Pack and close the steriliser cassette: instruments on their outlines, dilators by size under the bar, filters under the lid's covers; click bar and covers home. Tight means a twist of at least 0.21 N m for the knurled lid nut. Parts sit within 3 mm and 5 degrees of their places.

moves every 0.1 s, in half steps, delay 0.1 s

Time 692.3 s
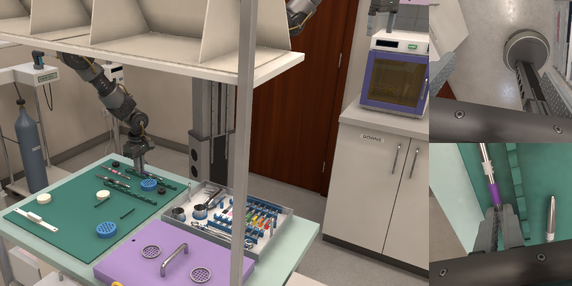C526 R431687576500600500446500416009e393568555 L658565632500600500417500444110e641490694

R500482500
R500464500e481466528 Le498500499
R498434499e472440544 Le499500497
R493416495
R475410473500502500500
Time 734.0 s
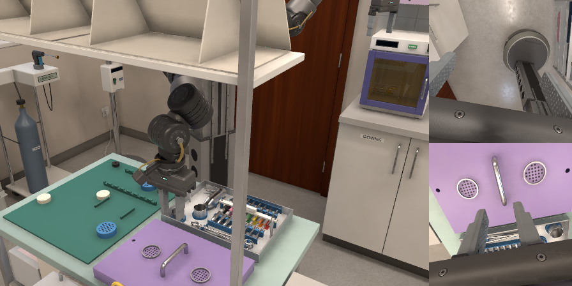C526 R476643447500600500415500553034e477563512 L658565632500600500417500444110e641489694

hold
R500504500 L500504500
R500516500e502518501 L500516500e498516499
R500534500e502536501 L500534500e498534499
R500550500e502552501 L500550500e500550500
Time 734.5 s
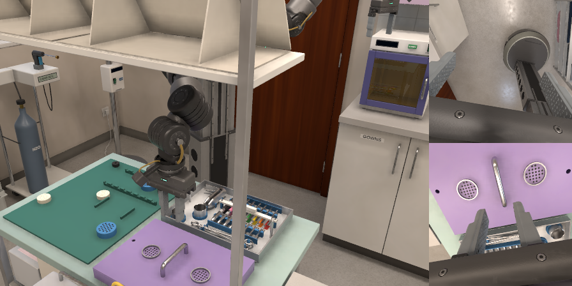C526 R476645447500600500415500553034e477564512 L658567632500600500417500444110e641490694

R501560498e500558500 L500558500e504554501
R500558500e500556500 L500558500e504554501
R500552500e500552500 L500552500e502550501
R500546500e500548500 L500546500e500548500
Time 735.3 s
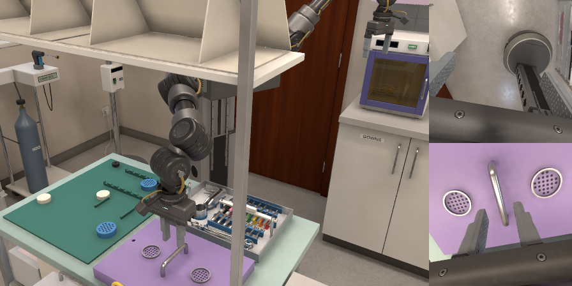C526 R476664447500600500415500553034e478583512 L658586632500600500417500444110e642509694

hold
hold
R499502502
hold
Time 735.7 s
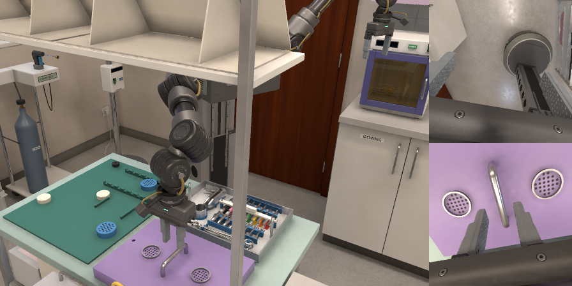C526 R476664447500600500415500553034e478585512 L658586632500600500417500444110e641511694

R500504500500500500491
R502514501 L500500500
R502528501
R502546501
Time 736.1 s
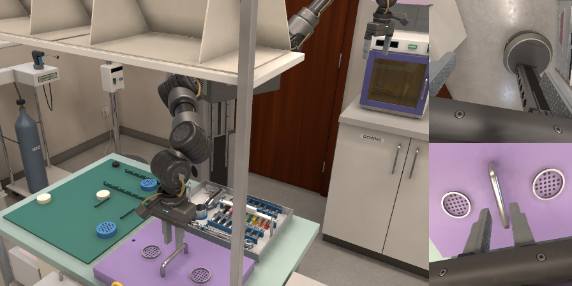C526 R477666447500600500415500553025e478585512 L658586632500600500417500444110e641511694

R502554501
R502550501
R500536500
R500518500
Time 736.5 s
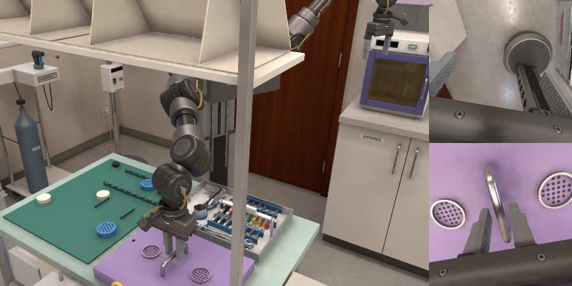C526 R477675447500600500415500553025e479592512 L658586632500600500417500444110e641511694

R500506500
hold
R500500500500500500482
hold
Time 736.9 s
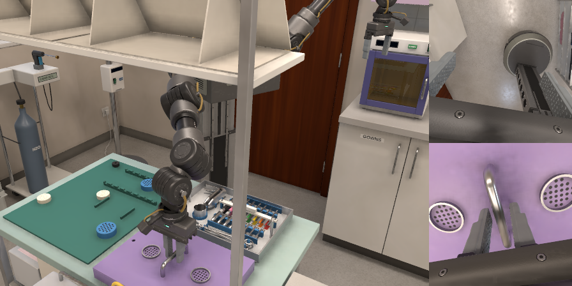C526 R477676447500600500415500553025e479594513 L658586632500600500417500444110e641511694

hold
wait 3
L500498500
R500490500e504496501 L500490500e500490500
R500474500e504480501 L500474500e500474500
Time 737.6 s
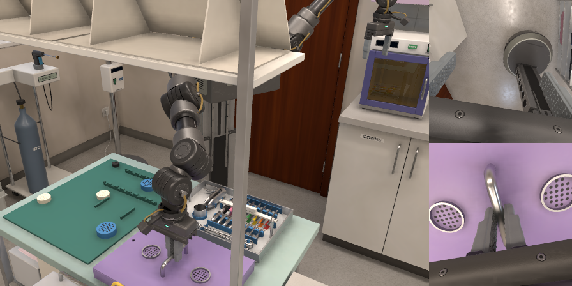C526 R477676447500600500415500553011e479594513 L658586632500600500417500444110e641511694

R500454500e503458499 L499456502e500458500
R499436502e498442499 L499442504e496448499
R501432503e497438498 L499444504e496448499
R501436503e498444499 L499448504e497450498
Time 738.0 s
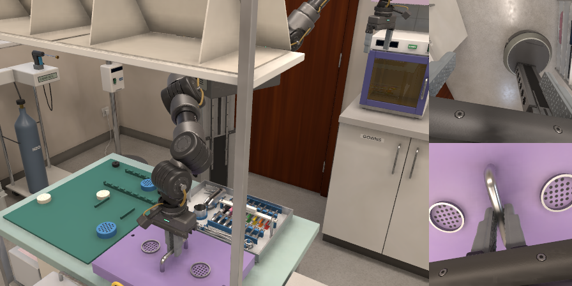C526 R477670447500600500415500553011e479588513 L658579631500600500417500444110e640504694

R502444501e500448500 L501454503e500454500
R500450500e500452500 L502456501e502454501
R500452500e500454500 L502456501e503454499
R499458502e502460501 L501464503e507458500
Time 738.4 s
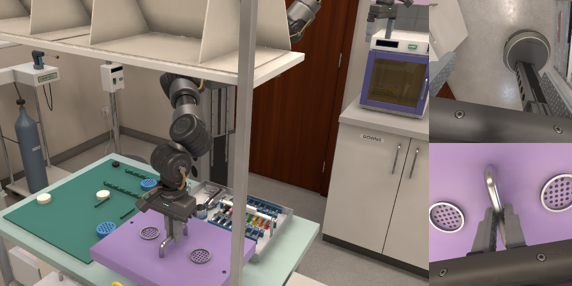C526 R477660447500600500415500553011e479578513 L657569632500600500417500444110e640495694

R501474503e502478501 L499478504e507472500
Re503490499
hold
hold
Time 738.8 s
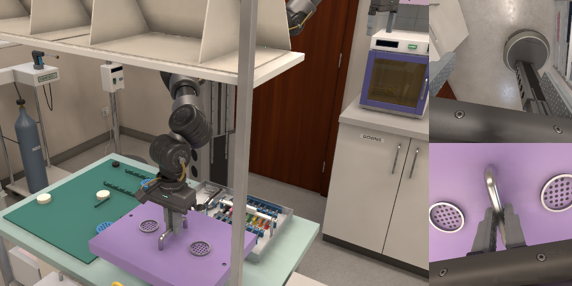C526 R477655447500600500415500553011e480573513 L657565632500600500417500444110e641489694

hold
hold
R503480509
R510472521
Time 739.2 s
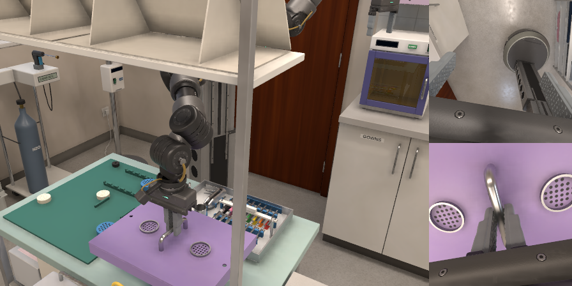C526 R477655447500600500415500553011e480573513 L657565631500600500417500444110e641489694

R523474540e440442492 L501500503
R534486560e403440496
R545488575e390448502
R554488591e402458508
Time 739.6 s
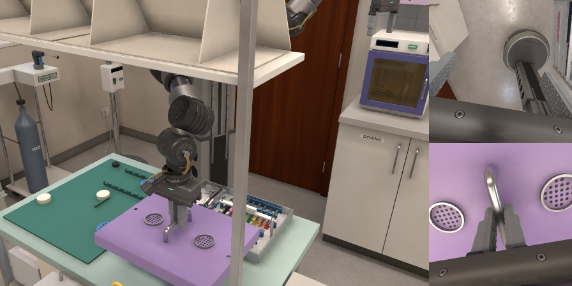C526 R480653453499600500415499553011e470565512 L658565631500600500417500444110e641489694

R562490604e424470508
R568494613
R571494615
R570496614
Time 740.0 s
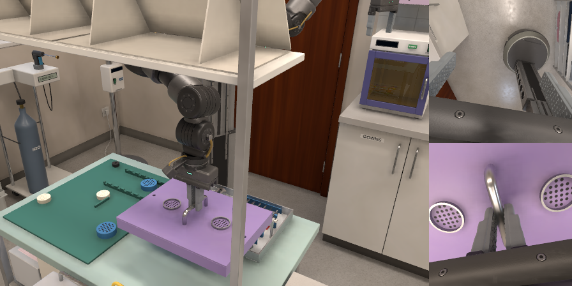C526 R491651470500600499415500553011e454559513 L657564632500600500417500444110e641489694

R569498615
R566498616
R562506611e522504496 Le501500498
R555520596e531512494 Le501500498
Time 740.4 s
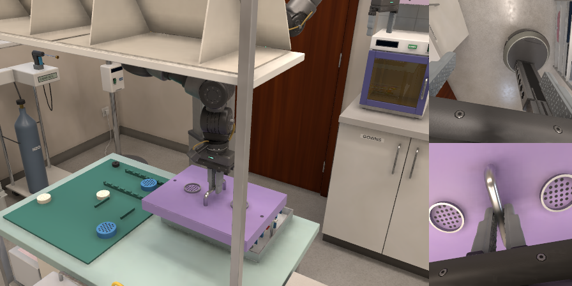C526 R504651491500600499415501553011e453559514 L658565632500600500417500444110e641489694

R542536573e531522494 Le501500498
R525542541e524526497
R510536517e513522499
R499522504501500498500e503512499
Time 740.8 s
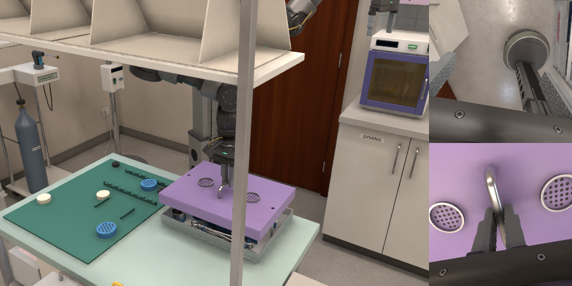C526 R513657505500600499415500553011e458563513 L658565632500600500417500444110e641489694

R499510502e500504500
R499500502
R501498503
R501498503
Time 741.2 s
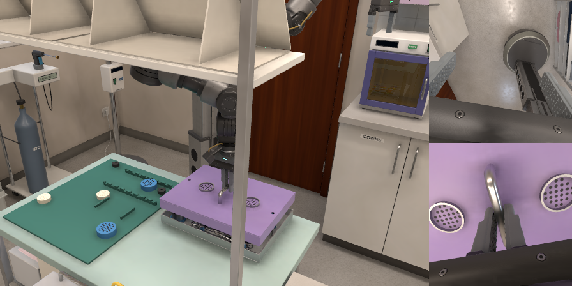C526 R513661505501600500415501553011e458565513 L657564631500600500417500444110e641489694

hold
hold
hold
hold
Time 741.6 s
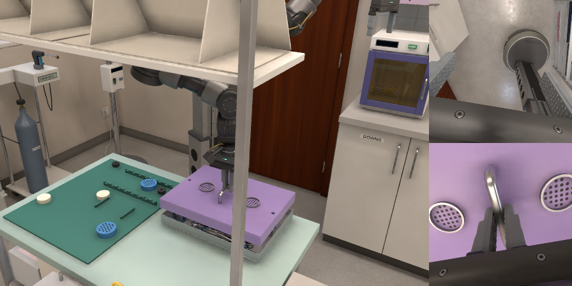C526 R513661505501600500415501553011e459565513 L658565632500600500417500444110e641489694

hold
hold
R502494504
hold
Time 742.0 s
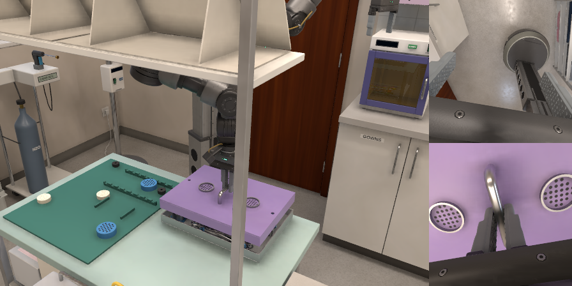C526 R513661505501600500415501553011e458565513 L657565632500600500417500444110e641489694

hold
hold
R500502500499500502500
R500512500
R500518500
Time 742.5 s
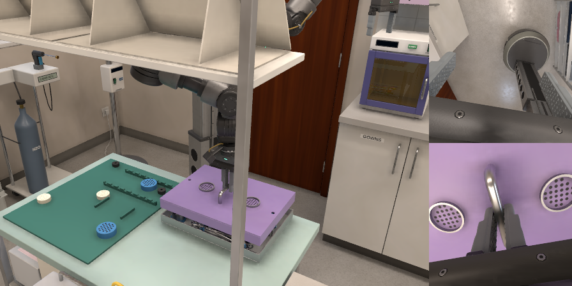C526 R513661505501600500415501553011e459565513 L657565632500600500417500444110e641489694

R500518500
R500514500
R499514502
R499510502
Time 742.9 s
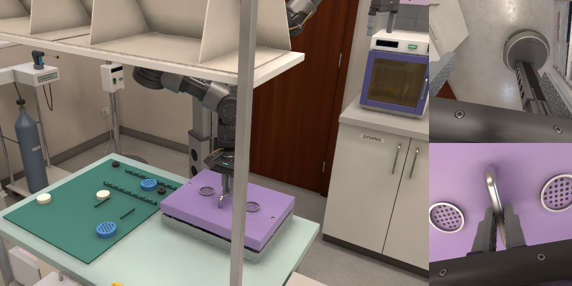C526 R513665505500600500415500553011e460568513 L658565632500600500417500444110e641489694

R499506502
R500500500
hold
hold
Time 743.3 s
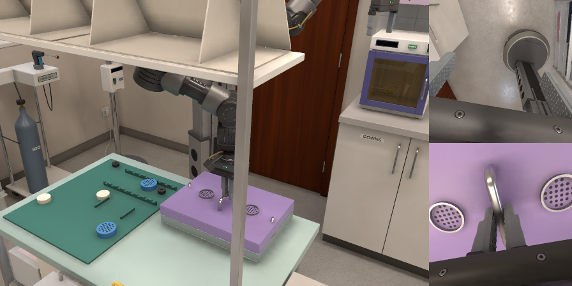C526 R513667505500600500415500553011e460569513 L657565632500600500417500444110e641489694

hold
R499500502500500500510
R501500503500500500507
hold
hold
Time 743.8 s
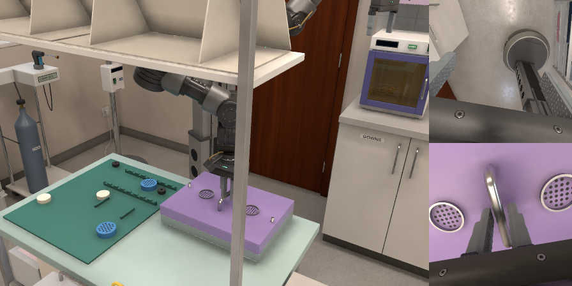C526 R513668505500600499415500553021e460569513 L657565632500600500417500444110e641489694

hold
R498500499
hold
hold
hold
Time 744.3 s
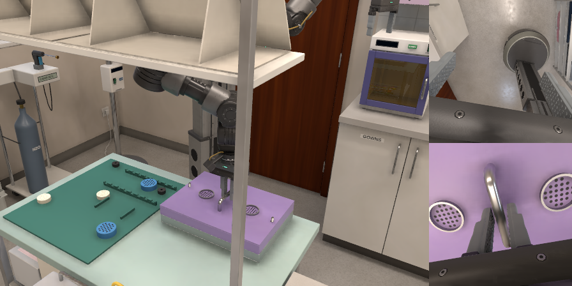C526 R513668505500600500415500553018e460569513 L657565632500600500417500444110e641489694

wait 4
R500500500
hold
hold
R498484499
R493468500500500500503
R469452503
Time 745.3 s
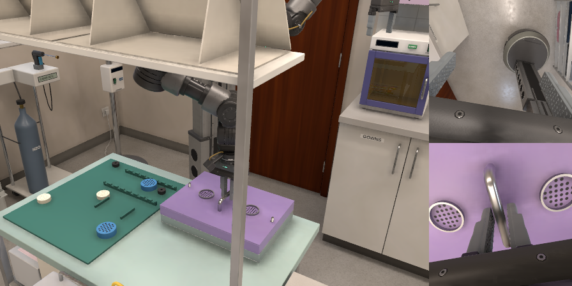C526 R513667505500600500415500553018e460569513 L658565632500600500417500444110e641489694

R440454510502500501505
R408468514
R387486517
R377498517500500500500
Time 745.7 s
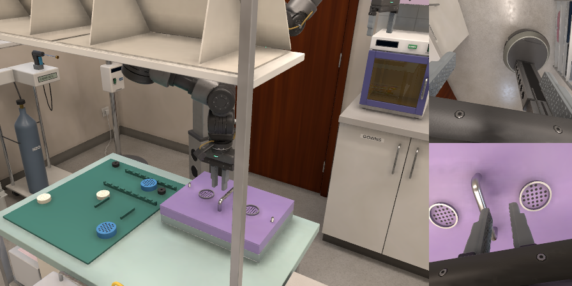C526 R504659507499600500415500553023e450564515 L658565632500600500417500444110e641489694

R375500516500500500505e383492546
R375500516
R377500517500500500503
R375500519
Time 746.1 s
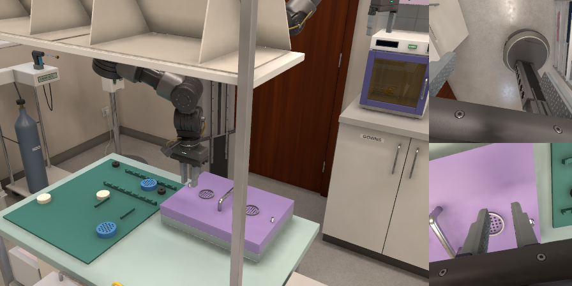C526 R480658510500600500415500553028e428563523 L657564632500600500417500444110e641489694

R375500519500500500503
R377500517
R377500517500500500503
R377500517
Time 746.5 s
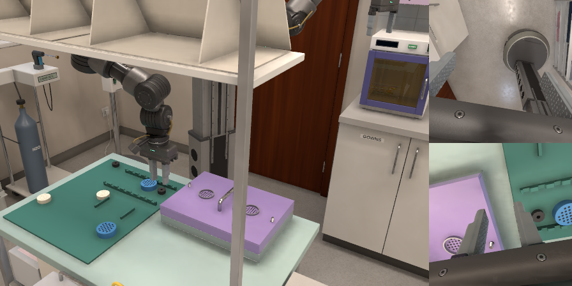C526 R457659513500600500415500553034e408563537 L657565632500600500417500444110e641489694

R377500517
R378498518e437506588
R377498517501500503505e443512590
R377500517
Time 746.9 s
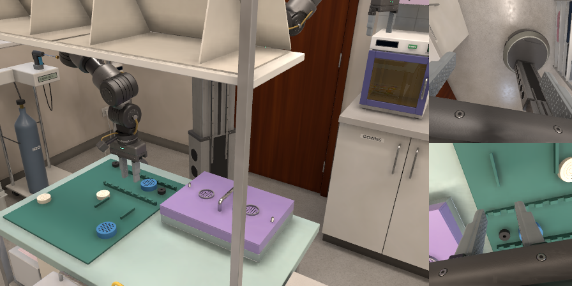C526 R433658516500600500415500553037e393563554 L657565632500600500417500444110e641489694

R378500515500500500503
R375500516
R377500517500500500503
R377500517
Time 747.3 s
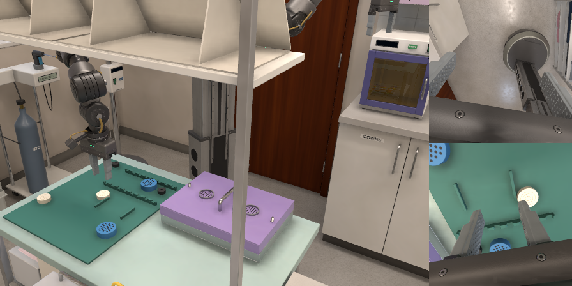C526 R410658520500600500415500553045e385565569 L657565632500600500417500444110e641489694

R377500517499500502503e483500546
R375498516
R377500517
R377500517
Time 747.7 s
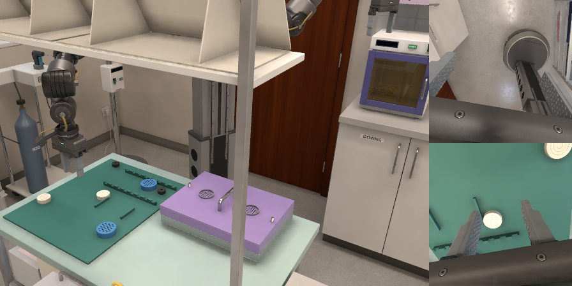C526 R387658523500600500415500552051e382564578 L658565632500600500417500444110e641490694

R379504516500500500504
R399522513
R424540508
R455548505e509524477
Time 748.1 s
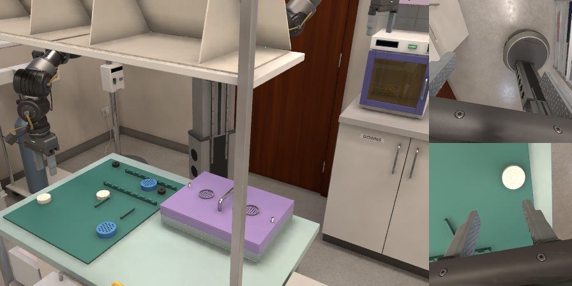C526 R364660526501600500415501552055e382563578 L657565632500600500417500444110e641490694

R479540502
R496524499
hold
hold
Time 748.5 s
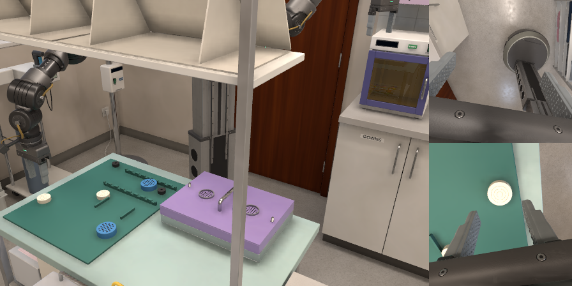C526 R358667527500600500415500552055e383566575 L657565632500600500417500444110e641489694

hold
hold
R502514501
R502528501
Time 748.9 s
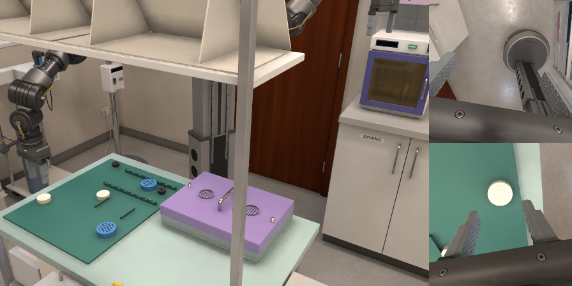C526 R358667527500600500415500552055e383566575 L658565632500600500417500444110e641489694

R502544501
R503552499
R500546500
R501534498e513498475
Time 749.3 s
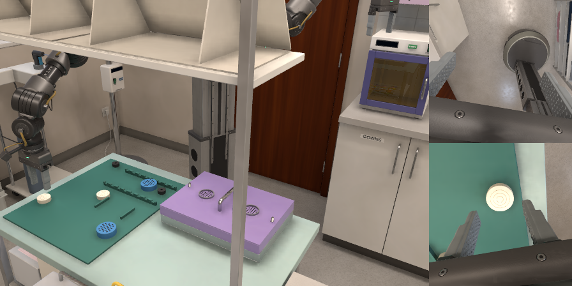C526 R359675527500600500415500552055e384569572 L657565632500600500417500444110e641489694

R494520498499502502500e511484466
R490514493498502503500e517472454
R497518498499500502500e524472448
R508528506501498498500e526486448
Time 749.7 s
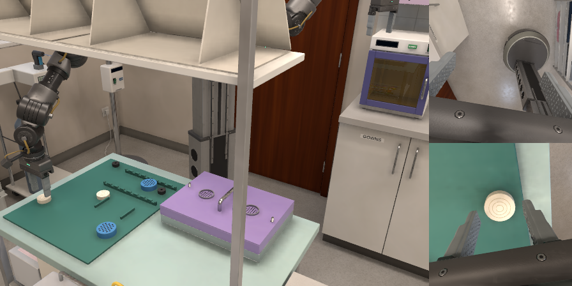C526 R358680527499600499415500553055e387567565 L657565632500600500417500444110e641489694

R510532510e524500458
R505524503
R500512500
hold
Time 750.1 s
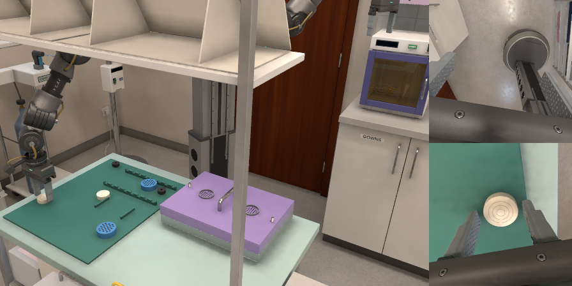C526 R359685527500600500415500553055e392566557 L658565632500600500417500444110e641489694

R499500502
R499498502500500500478
hold
hold
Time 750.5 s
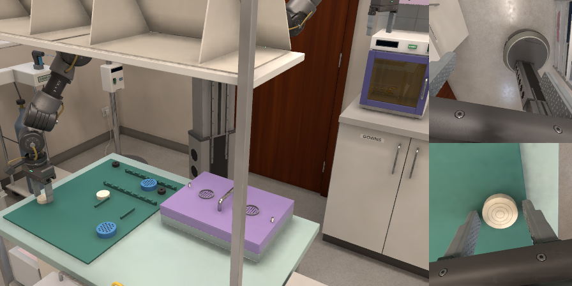C526 R359685527500600500415500553055e392567556 L657565632500600500417500444110e641489694

R500500500
hold
hold
hold
hold
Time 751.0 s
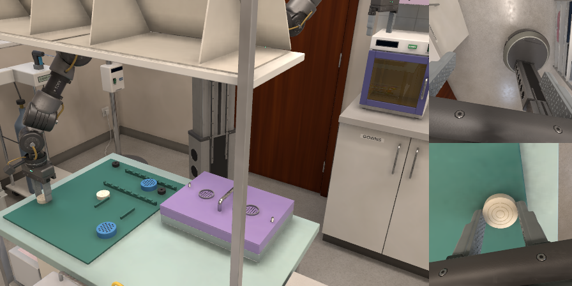C526 R359685527500600500415500553041e392567557 L657565632500600500417500444110e641489694

R500486500
R500466500
R500436500e473454542
R502412501e473440550
R506392502
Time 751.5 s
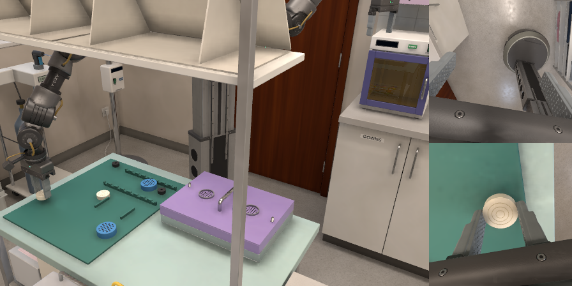C526 R359680527500600500415500553041e389563561 L657565632500600500417500444110e641489694

R519388496
R553408490
R587440482
R612474478
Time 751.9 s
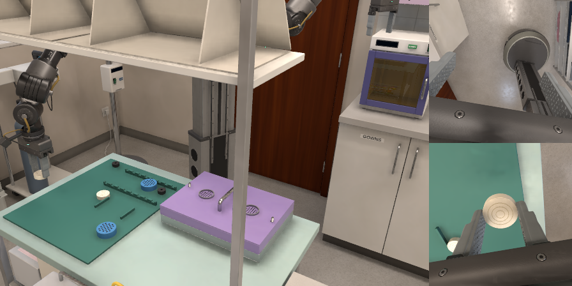C526 R362660527500600499415500553041e385550571 L657565632500600500417500444110e641489694

R621492476
R624502479
R624502479
R622500477
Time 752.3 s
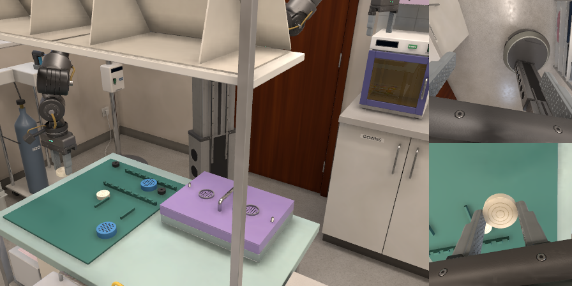C526 R384657522500600500415500553041e385548571 L657565632500600500417500444110e641489694

R622500477
R622500477
R625500477
R625500477
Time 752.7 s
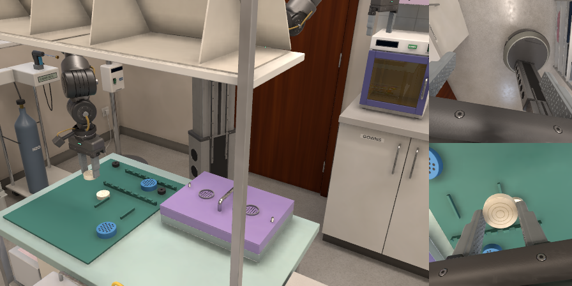C526 R407657518500600500415500553041e388552565 L657565632500600500417500444110e641489694

R625500477
R624500479
R622500477
R622500477
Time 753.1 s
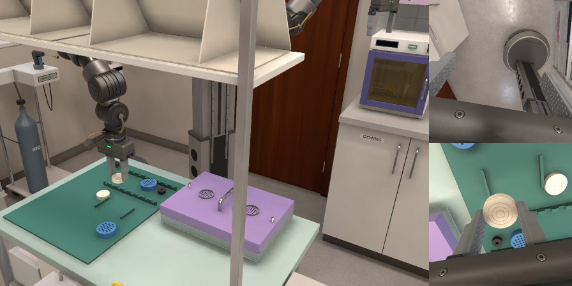C526 R431657514500600500415500553041e394559553 L657565632500600500417500444110e641489694

R622500477
R622500477e578542422
R622500477e583536426
R622500477e594518424
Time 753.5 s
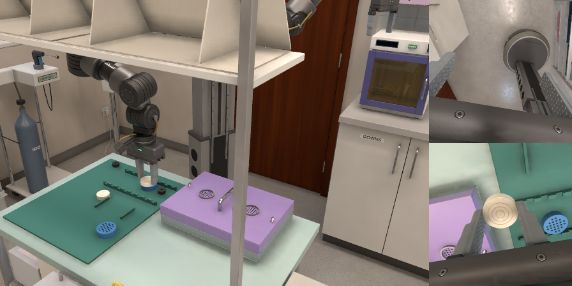C526 R454657509500600500415500553041e406569540 L657565632500600500417500444110e641489694

R623502480e598510429
R624500479e606492430
R622500477e613482435
R622498477e616468441
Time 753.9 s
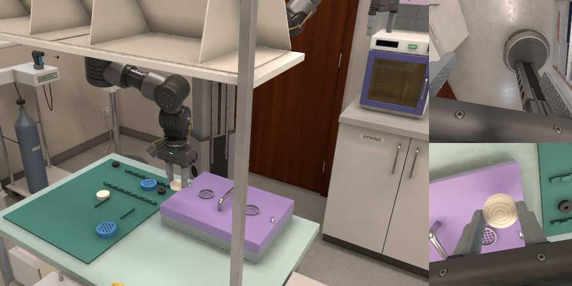C526 R477657505500600500415500553041e424571526 L657565632500600500417500444110e641489694

R622498477e620464449
R622498477e624468457
R622498477
R621498479
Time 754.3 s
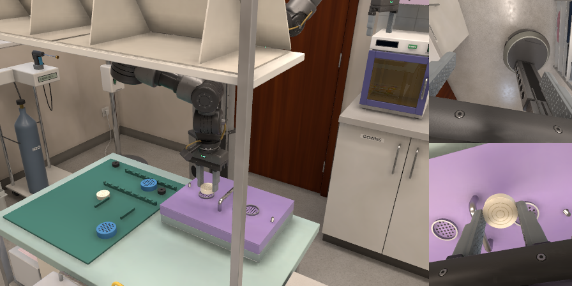C526 R500657500500600500415500553041e447565515 L657565632500600500417500444110e641489694

R620502478
R607510482
R589520484
R557530491
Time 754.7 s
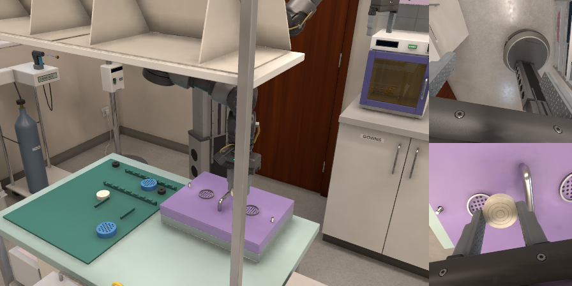C526 R522657496500600500415500553041e469565512 L658565632500600500417500444110e641489694

R528532495
R506526499
R498516499
hold
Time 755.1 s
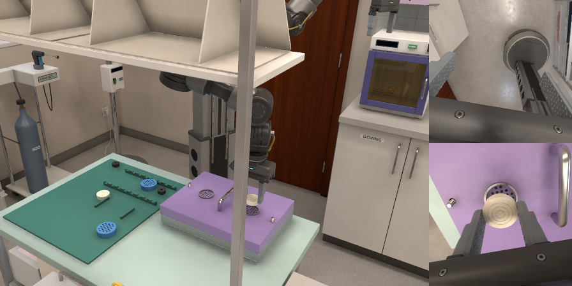C526 R530663495500600500415500553041e478569512 L658565632500600500417500444110e641489694

R500504500
R500502500
hold
hold
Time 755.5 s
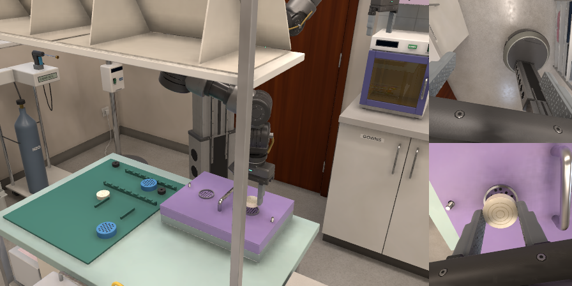C526 R530664495500600500415500553041e478570512 L657565632500600500417500444110e641489694

hold
R499510502
R499522502
R499530502
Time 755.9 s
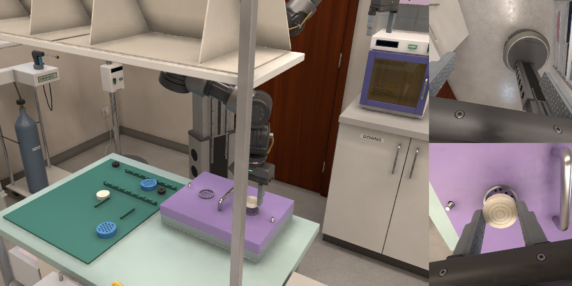C526 R530664495500600500415500553041e478570512 L657565632500600500417500444110e641489694

R500528500
R501520498
R500514500
hold
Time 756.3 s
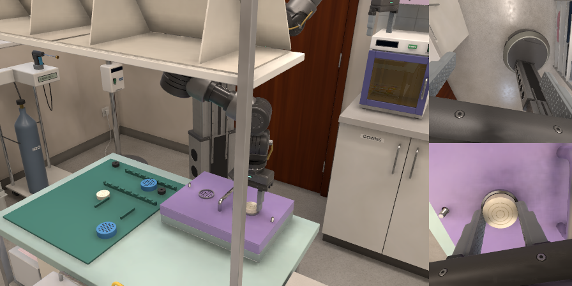C526 R530670495500600500415500553041e479573513 L658565632500600500417500444110e641489694

hold
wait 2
R500500500500500500510
R500500500500500500507
hold
